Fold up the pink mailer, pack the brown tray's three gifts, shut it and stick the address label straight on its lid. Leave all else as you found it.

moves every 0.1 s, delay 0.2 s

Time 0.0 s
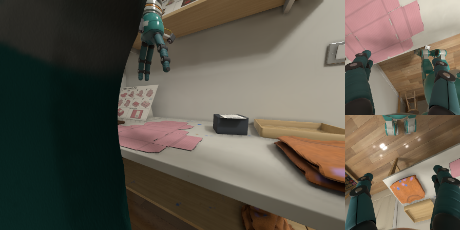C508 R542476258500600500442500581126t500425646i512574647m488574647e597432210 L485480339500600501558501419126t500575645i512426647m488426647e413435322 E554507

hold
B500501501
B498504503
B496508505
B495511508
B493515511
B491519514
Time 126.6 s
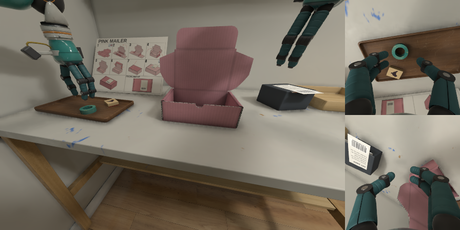C529 R573504327504598519422515440032t500475646i512524646m488524646e616447256 L423530342500600501411500545060t500539646i512462647m488462646e378468282 E512528

L506525499t500501500
L502521500
L500516500
L500512499
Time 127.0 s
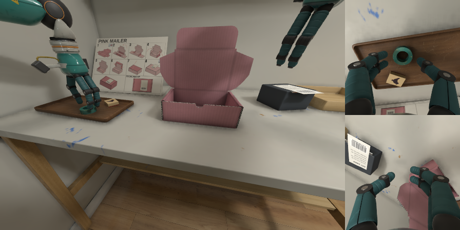C529 R573504327504598519422515440032t500475646i512524646m488524646e616447256 L425539341500600500411500545063t500540646i512461647m488460646e379472283 E512528

L500506500
hold
hold
Lt500496500i500504500m500504500
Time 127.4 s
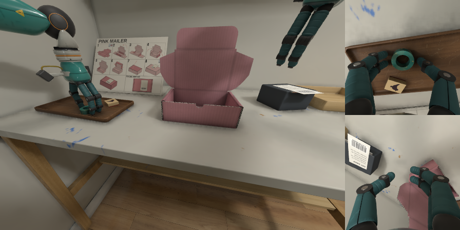C529 R573504327504598519422515440032t500475646i512524646m488524646e616447256 L425543341500600500411500545063t500541646i512461647m488460646e379474283 E512528

Lt500495500i500505500m500505500
Lt500495500
Lt500495500i500505500m500505500
Lt500495500i500505500m500505500
Lt500495500i500505500m500505500
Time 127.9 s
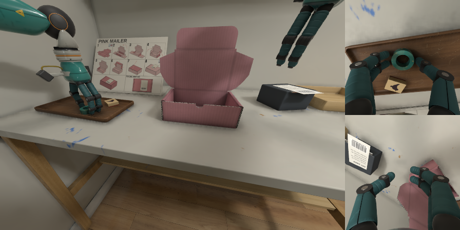C529 R573504327504598519422515440032t500475646i512524646m488524646e616447256 L425543341500600500411500545055t500536646i512465647m488464646e379474283 E512528

Lt500495500i500505500m500505500
Lt500494500i500505500m500505500
Lt500494500i500505500m500505500
Lt500499500i500501500m500501500
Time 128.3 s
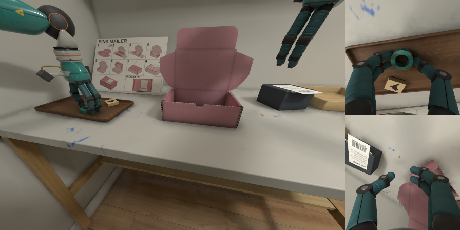C529 R573504327504598519422515440032t500475646i512524646m488524646e616447256 L425543341500600500411500545044t500531646i512470647m488470647e379474283 E512528

Lt500494498i500504499m500503499
Lt500489497i500507498m500507498
Lt500485496i500511498m500510498
Lm500510498
Li500511497
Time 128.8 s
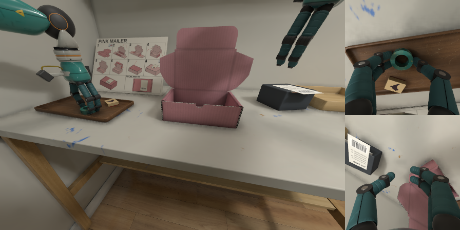C529 R573504327504598519422515440032t500475646i512524646m488524646e616447256 L425543341500600500411500545041t500529645i512471647m488471646e379474283 E512528

Lm500510498
hold
L500498500
L500486500
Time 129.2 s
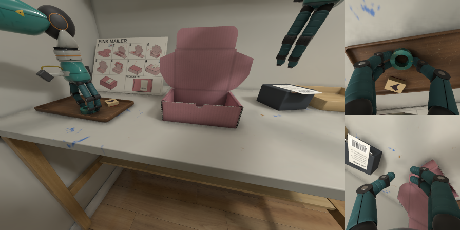C529 R573504327504598519422515440032t500475646i512524646m488524646e616447256 L425543341500600500411500545040t500529645i512471646m488472646e379474283 E512528

L501473500
L509467500500502500500
L520470499500503500500
L534479498500505500500
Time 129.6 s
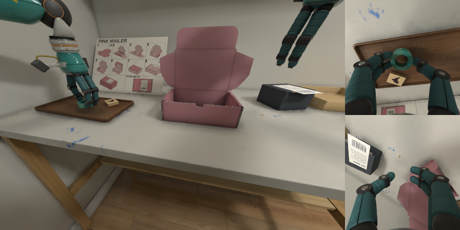C529 R573504327504598519422515440032t500475646i512524646m488524646e616447256 L426535341500600500411500545040t500529645i512471646m488472646e379472283 E512528

L546488498500506500500
L551492498500507500500
L552493497500507500500
L552493497499507500500
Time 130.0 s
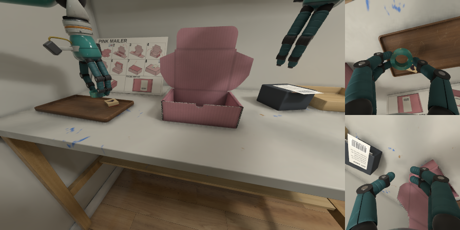C529 R573504327504598519422515440032t500475646i512524646m488524646e616447256 L442527340500600500415500552040t500529645i512471646m488472646e385472289 E512528

L551493498499507500500
L552494498500507500500
L552496497500507500500e539500519
L552497497500507500500
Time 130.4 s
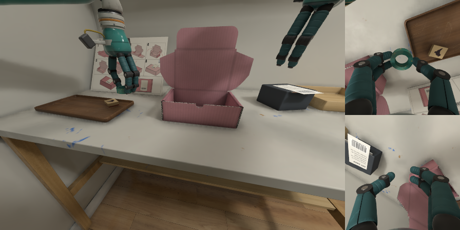C529 R573504327504598519422515440032t500475646i512524646m488524646e616447256 L464524339500600500421500561040t500529645i512471646m488472646e399475299 E512528

L552498498501507500500
L552501498501507500500
L551501498500506499500
L551501497500507499500
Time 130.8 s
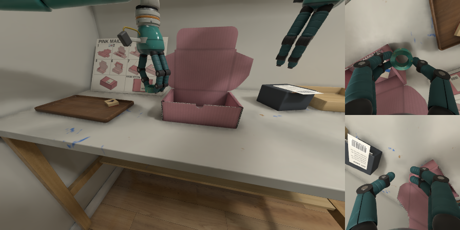C529 R573504327504598519422515440032t500475646i512524646m488524646e616447256 L487523338499600500428500569040t500529645i512471646m488472646e418475307 E512528

L552501497500507500500
L553501497500507500500
L552501498501507499500
L552501498501507499500
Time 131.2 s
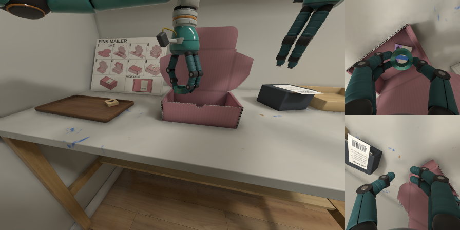C529 R573504327504598519422515440032t500475646i512524646m488524646e616447256 L510524337499600499435500576040t500529645i512471646m488472646e438476310 E512528

L548501498501506500500
L530501498501504500500
L510501499
L500500501500500499500
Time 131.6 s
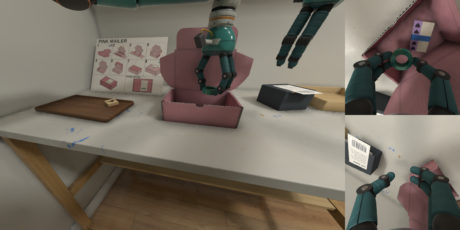C529 R573504327504598519422515440032t500475646i512524646m488524646e616447256 L531524336499600500443500582040t500529645i512471646m488472646e460473308 E512528

hold
hold
L500514503
L500528506
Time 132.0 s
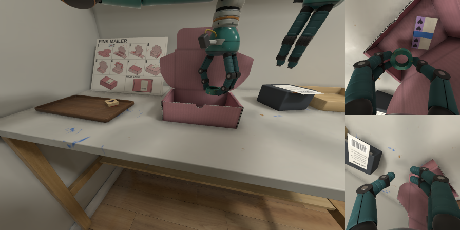C529 R573504327504598519422515440032t500475646i512524646m488524646e616447256 L532524336500600500443500582040t500529645i512471646m488472646e463473307 E512528

L500532506
L501527505
L501525503
L500521501
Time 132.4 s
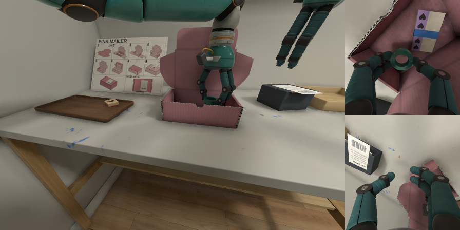C529 R573504327504598519422515440032t500475646i512524646m488524646e616447256 L532535338500600500443500582040t500529645i512471646m488472646e464477306 E512528

L499515501
L500510501t500490497i500508498m500508498
Lt500497499i500503499m500503499
L500502499t500501500i500499500m500499500
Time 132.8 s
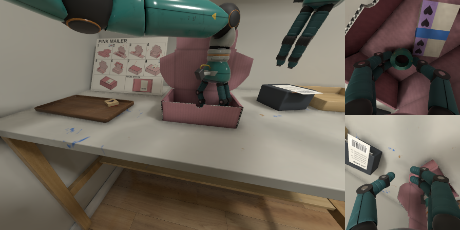C529 R573504327504598519422515440032t500475646i512524646m488524646e616447256 L532543339500600500443500582040t500529645i512471646m488472646e465481305 E512528

Lt500502500i500498500m500498500
Lt500503500i500497500m500496500
Lt500504500i500496500m500495500
Lt500507500i500493500m500493500
Lt500507500i500493500m500493500
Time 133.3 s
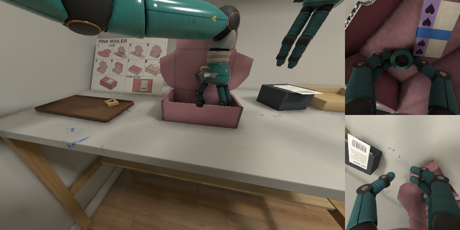C529 R573504327504598519422515440032t500475646i512524646m488524646e616447256 L532544339500600500443500582044t500531645i512469646m488470646e465482305 E512528

Li500494500
Lt500502500m500496501
Lt500499500i500497501m500497501
Lt500497500i500501501m500501501
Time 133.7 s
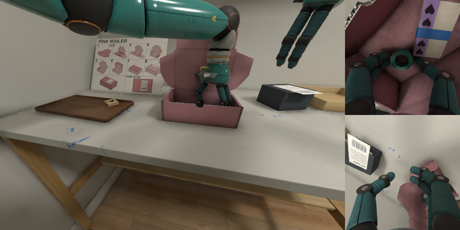C529 R573504327504598519422515440032t500475646i512524646m488524646e616447256 L532544339500600500443500582056t500537645i512464646m488464646e465482305 E512528

Lt500492499i500507500m500506500
Lt500487498i500511499m500510499
Lt500502500i500502500m500501500
L500499501t500506501m500497500
L500489501t500508501i500496500m500494500
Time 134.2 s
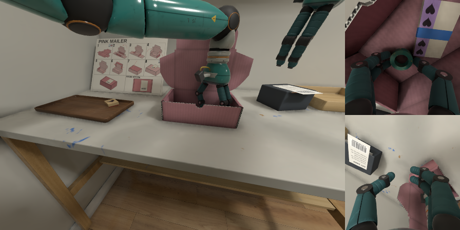C529 R573504327504598519422515440032t500475646i512524646m488524646e616447256 L532544339500600500443501582044t500529644i512468646m488469646e465482305 E512528

L500478499t500503500i500497500m500496500
L500468497t500501500i500499500m500499500
L498464495
L491463495
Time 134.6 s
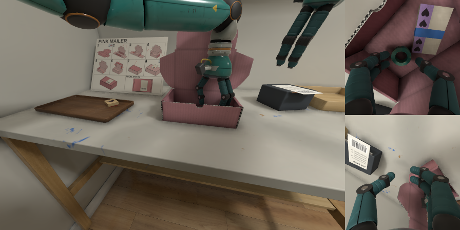C529 R573504327504598519422515440032t500475646i512524646m488524646e616447256 L532539339500600500443500582056t500537645i512465647m488464646e464480306 E512528

L481467498500499501500
L467480503500497501500
L454493508499496500500
L448500511499496500500
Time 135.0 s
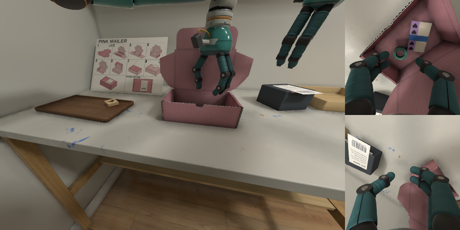C529 R573504327504598519422515440032t500475646i512524646m488524646e616447256 L526523337500600501442499582056t500537645i512464647m488464646e459473308 E512528

L447501512500496500500
L448501511500497500500
L448501510499497500500
L448501511499496500500
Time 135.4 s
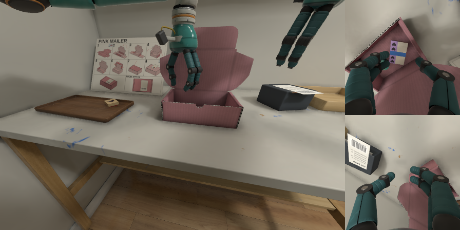C529 R573504327504598519422515440032t500475646i512524646m488524646e616447256 L504522342500600501438499578056t500537645i512464647m488464646e439473311 E512528

L448502512499496500500t500504500i500496500m500496500
L448504511500496501500t500505500i500495500m500495500
L449506511500496501500t500504500
L449508512500496500500
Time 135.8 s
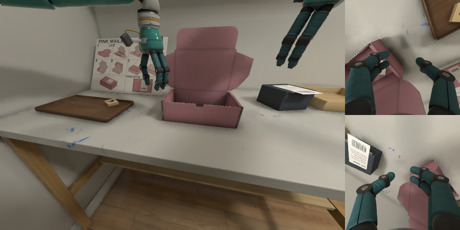C529 R573504327504598519422515440032t500475646i512524646m488524646e616447256 L484523346500600500434500575057t500538645i512464647m488463646e420473308 E512528

L450510512500496500500
L449511512500496500500
L450510512500496500500
L450510512500497500500
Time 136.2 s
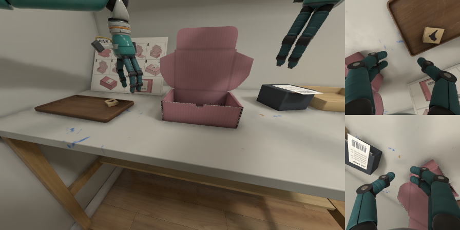C529 R573504327504598519422515440032t500475646i512524646m488524646e616447256 L459527352500600500429500570065t500541645i512460647m488459646e405473302 E512528

L453510512500497500500
L470507507
hold
L500500500
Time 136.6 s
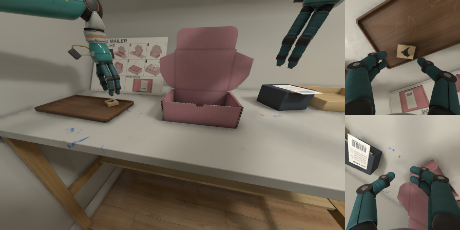C529 R573504327504598519422515440032t500475646i512524646m488524646e616447256 L438531357500600500426500567065t500541645i512460647m488459646e395473297 E512528

hold
L500502500
L501511501500499500500
L501521501
